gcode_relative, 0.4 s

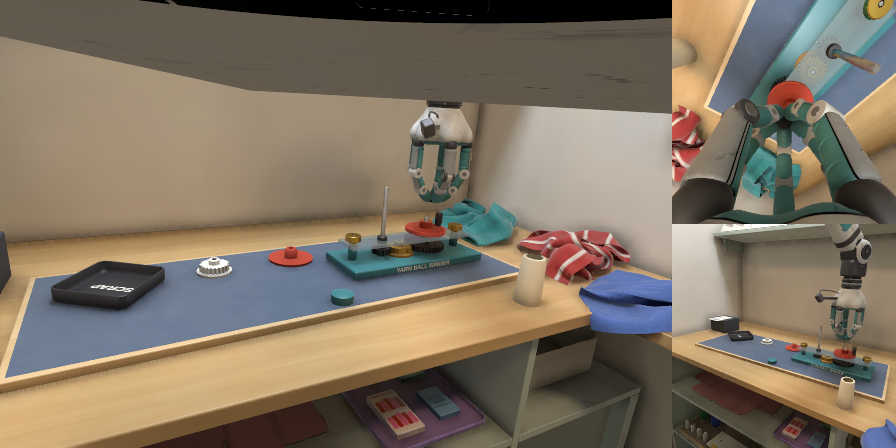R 705 -55 143, 0 0 -100, 99 11 0, 13, tips 0 -14 146, 13 -5 146, 9 12 146, -8 12 147, -14 -4 146. Camera -28 181 289, 96 -8 -27, -7 -100 5

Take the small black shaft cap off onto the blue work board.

G91 G1 X-79.8 Y-9.5 Z-30.2 A0.0 B0.0 C0.0 S0.0
